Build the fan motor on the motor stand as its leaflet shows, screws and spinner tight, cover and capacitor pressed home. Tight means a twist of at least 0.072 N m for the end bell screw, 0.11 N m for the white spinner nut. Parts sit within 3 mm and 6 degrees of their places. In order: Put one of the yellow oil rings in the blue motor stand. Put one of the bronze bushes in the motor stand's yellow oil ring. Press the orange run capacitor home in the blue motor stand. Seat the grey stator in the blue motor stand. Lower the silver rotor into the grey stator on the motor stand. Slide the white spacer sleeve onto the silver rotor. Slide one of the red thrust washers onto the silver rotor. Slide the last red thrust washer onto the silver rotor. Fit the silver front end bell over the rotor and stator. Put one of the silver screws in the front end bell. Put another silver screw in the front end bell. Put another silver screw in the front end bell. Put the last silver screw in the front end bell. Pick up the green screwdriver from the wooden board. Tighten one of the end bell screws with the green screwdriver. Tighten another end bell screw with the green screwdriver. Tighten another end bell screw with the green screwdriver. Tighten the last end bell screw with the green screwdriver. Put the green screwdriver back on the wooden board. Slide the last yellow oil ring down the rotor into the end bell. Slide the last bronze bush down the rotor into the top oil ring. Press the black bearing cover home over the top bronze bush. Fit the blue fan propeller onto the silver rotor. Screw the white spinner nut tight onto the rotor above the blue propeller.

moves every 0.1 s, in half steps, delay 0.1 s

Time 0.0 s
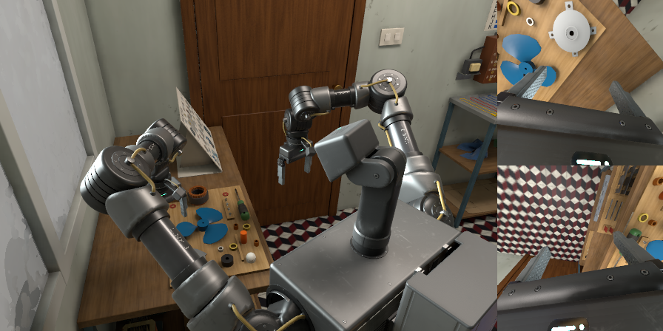C530 R538666514500600500421500438110e598585502 L438666454500600500421500438110e439587392

hold
R500498500 L500498500
R500490500e500490500 L500490500e500490500
R500480500e500480500 L500480500e500480500
R501470499e500470500 L501470499e500470500
R501464499e500464500 L501462499e500464500
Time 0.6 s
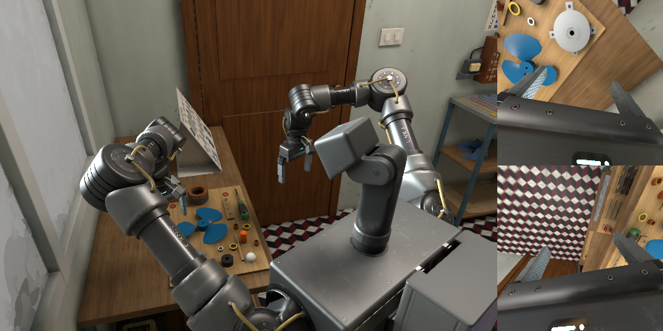C530 R537663514500600500421500438110e598582502 L438663454500600500421500438110e439583392

R500454500e500456500 L500454500e501456499
R500446500e500450497 L500446500e503450500
R500444500e500450497 L499446499e503450500
R501450499e500454500 L500450500e501452499
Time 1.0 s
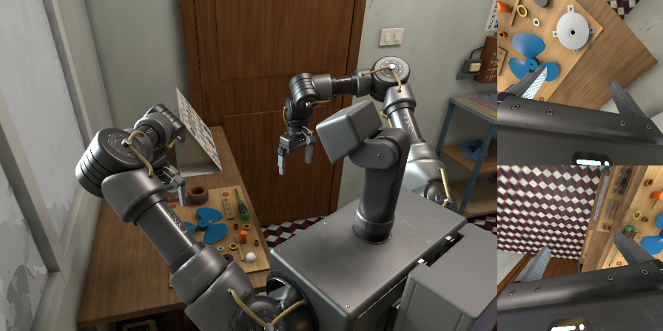C530 R538653514500600500421500438110e598572501 L438653454500600500421500438110e439574392

R499452499e500454500 L500452500e500454500
R500454500e500454500 L500454500e500454500
R500458500e500456500 L500458500e499456499
R500458500e500456500 L500458500e500456500
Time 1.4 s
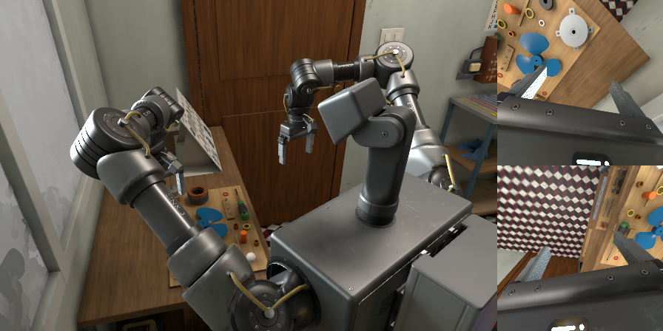C530 R538644514500600500421500438110e598563501 L438644454500600500421500438110e439565392

R500456500e500456500 L500456500e500456500
R500454500e500456500 L500454500e500456500
R500456500e500456500 L501456499e499456499
R500454500e500454500 L501454499e499456499
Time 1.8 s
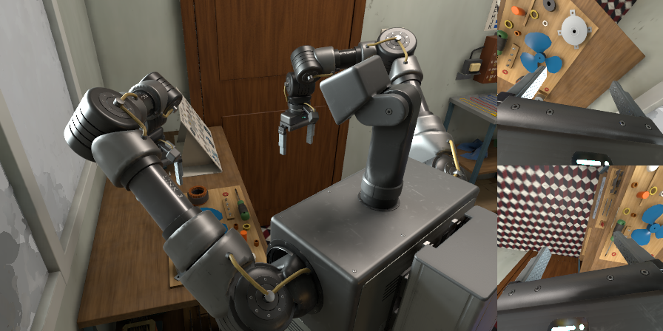C530 R538635514500600500421500438110e598554501 L438635454500600500421500438110e439556392

R500456500e500456500 L500456500e500456500
R500454500e500456500 L499456499e500456500
R500458500e500458500 L500458500e500458500
R500456500e500456500 L500456500e500456500
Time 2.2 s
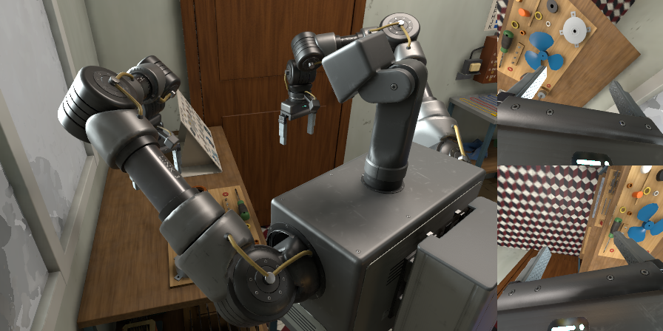C530 R538626514500600500421500438110e598545501 L438626454500600500421500438110e439547392

R500456497e500456500 L500456500e500456500
R500454497e500456500 L500454500e500454500
R500458500e500456500 L500456500e500456500
R500458500e500456500 L500456500e500456500
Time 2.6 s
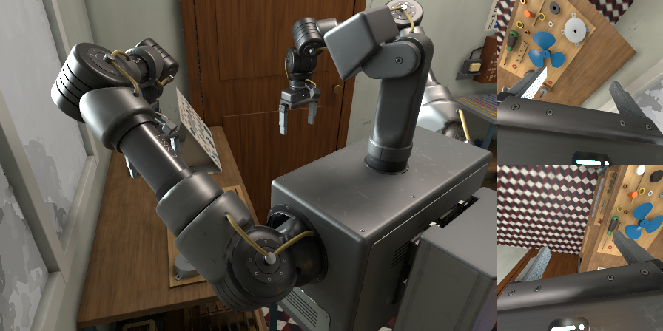C530 R538617514500600500421500438110e598536501 L438617454500600500421500438110e439538392

R500456500e500456500 L500458500e500456500
R500456500e500456500 L500456500e499456499
R500456500e500456500 L501456499e499456499
R501458499e500458500 L501456499e499458499
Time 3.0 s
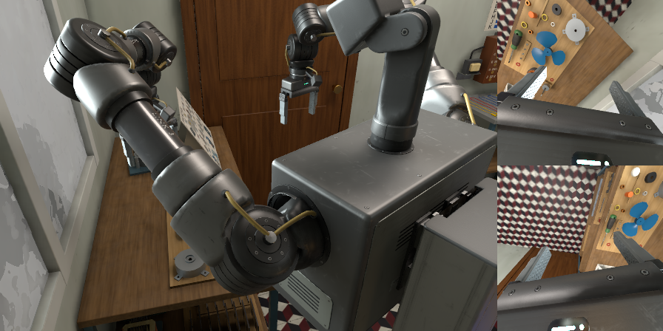C530 R538608514500600500421500438110e598527501 L438608454500600500421500438110e439529392

R501462499e500460503 L500462500e497460500
R500470500e500464506 L499472499e496466501
R500480500e500476503 L500482500e496476501
R500492500 L500492500
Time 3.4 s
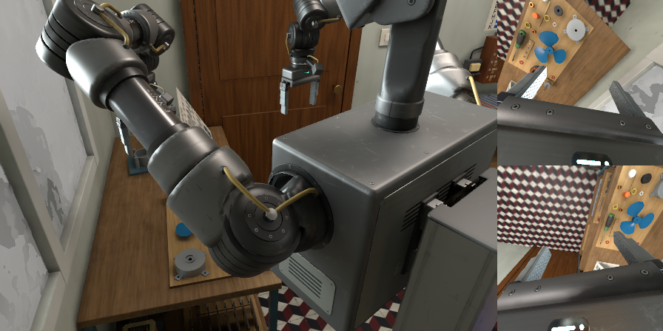C530 R538601514500600500421500438110e598520502 L438601454500600500421500438110e439522392

hold
hold
hold
hold
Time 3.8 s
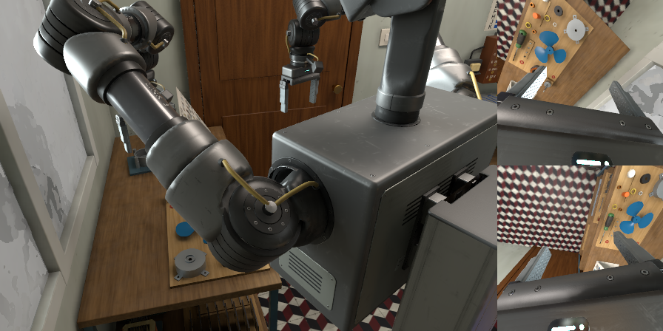C530 R538601514500600500421500438110e598520502 L438601454500600500421500438110e439522392

B500500498
B500500493
B500500485
B500500476
R504500502 B500500467
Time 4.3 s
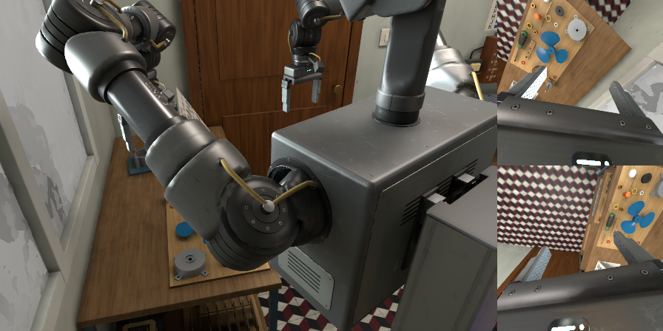C530 R541601515500600500419500441110e603520500 L440601457500600500420500441110e440522397

L504498502 B500500459
L504498502 B500500452
R503498500 B500500445
B500500440
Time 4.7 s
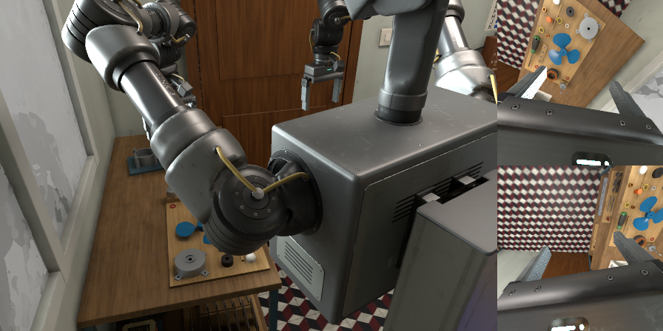C530 R560601516500600500413500451110e621520494 L453600473500600500413500451110e445522414

B500500434
R504500499 L503500500 B500500428
B500500424
B500500420
